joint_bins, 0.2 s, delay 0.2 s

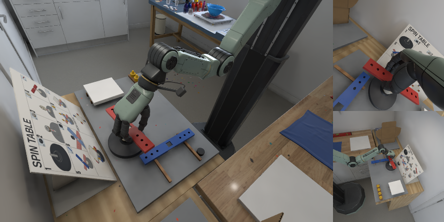R joints -2 31 83 2 -78 -3, 770 54 142, 0 1 -100, 100 9 0, 34, tips 20 31 148, 30 83 150, 7 83 150, -13 52 67. Torso joints 779. Base. Camera 933 363 606, -49 -50 -71, -79 61 11

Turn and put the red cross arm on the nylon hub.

128 129 126 125 128 133 42 128 128 128 128 128 128 128 128 128 128 128 128 128 128 128 128
